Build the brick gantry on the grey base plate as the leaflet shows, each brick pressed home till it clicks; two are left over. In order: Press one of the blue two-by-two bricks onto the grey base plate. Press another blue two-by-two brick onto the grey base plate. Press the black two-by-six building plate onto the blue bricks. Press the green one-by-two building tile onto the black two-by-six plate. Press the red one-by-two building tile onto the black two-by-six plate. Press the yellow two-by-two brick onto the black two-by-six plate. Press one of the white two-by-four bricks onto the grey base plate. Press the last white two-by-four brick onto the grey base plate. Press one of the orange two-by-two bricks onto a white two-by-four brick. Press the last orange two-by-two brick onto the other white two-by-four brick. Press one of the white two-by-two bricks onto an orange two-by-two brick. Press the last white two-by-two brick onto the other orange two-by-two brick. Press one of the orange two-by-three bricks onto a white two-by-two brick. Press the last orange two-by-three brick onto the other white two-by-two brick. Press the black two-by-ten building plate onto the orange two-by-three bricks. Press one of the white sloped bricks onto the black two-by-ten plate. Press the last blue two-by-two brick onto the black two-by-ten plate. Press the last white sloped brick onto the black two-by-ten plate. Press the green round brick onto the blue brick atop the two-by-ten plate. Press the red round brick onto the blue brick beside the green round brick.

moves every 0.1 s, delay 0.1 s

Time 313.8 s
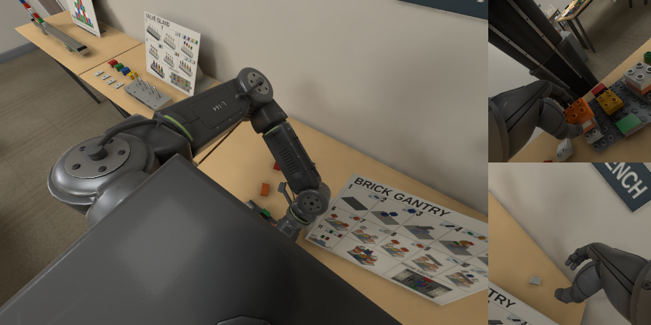C562 R629574277500600500546500589044t513511604i520567605m506567605r492534555l482533550e616543182 L523640262499600501562500578036t512488605i520440606m505439605r491464547l481465543e500566331

L489480507500483500500t501507499m500489500r500502506l501502505
L482483513500474500500t500503500m500493500l501501502
L477487519500467500500
L474490522499463500500r500500502l500500501
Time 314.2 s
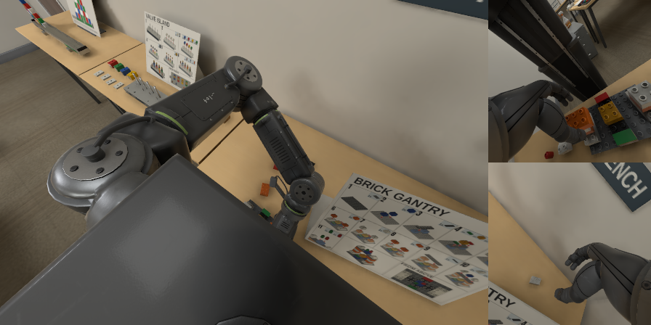C562 R629574277500600500546500589044t513511604i520567605m506567605r492534555l482533550e616543182 L519634265499600501541499591054t512495604i520427605m505428605r491466553l482467547e489562338

L475493525499461500500r500500502
L477495526499461500500
L481496529500461500500r500500502l500500501e430488511
L484497531500462500500r500500501l500500501
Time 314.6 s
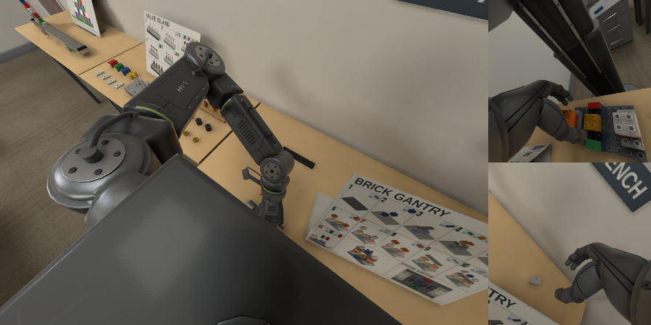C562 R630574277500600500546500589044t513511604i520567605m506567605r492534555l482533550e616543182 L512632274499600500498500600054t512494605i520427605m505427605r492466555l482467548e466559344

L489498533500462500500l500500501
L493500534500462500500l501500501
L499502534500461500500l501500501
L504503534501461500500
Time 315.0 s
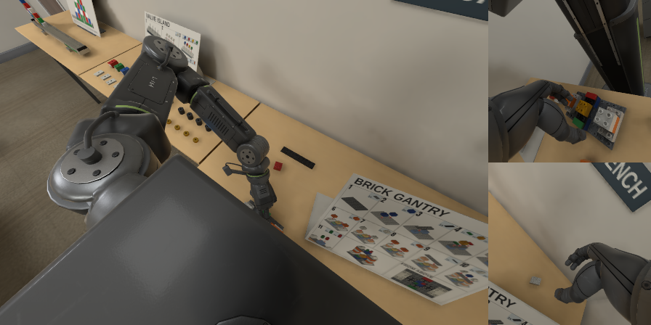C562 R630574277500600500546500589044t513511604i520567605m506567605r492534555l482533550e616543182 L510632286499600499451500587054t512494605i520427605m505427605r492466555l482467549e446557344

L510504533501462499500l500500501
L513505531501462499500
L517506529501462499500
L518508527501462499500
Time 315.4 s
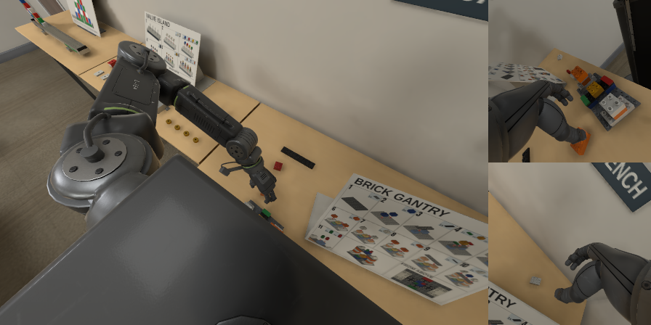C562 R630574277500600500546500589044t513511604i520567605m506567605r492534555l482533550e616543182 L513634295499600500422500562054t512494605i520427605m505427605r492466555l482467550e436559341

L518514524501462499500
L516521520500465499500
L511531513501475499500
L506537506
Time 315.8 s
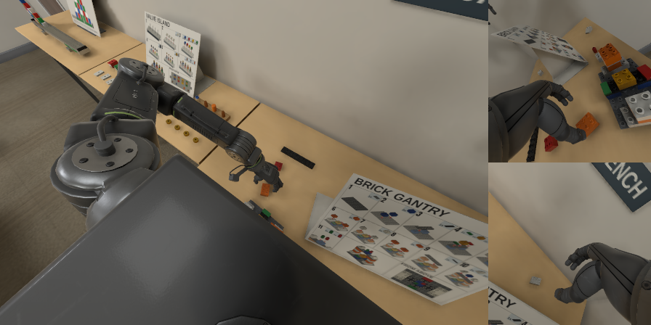C562 R630574277500600500546500589044t513511604i520567605m506567605r492534555l482533550e616543182 L519640303500600500404500528054t512494605i520427605m505427605r492466555l482467550e434568338

L502534501
L500526499
L500515499
L500507499500500500500
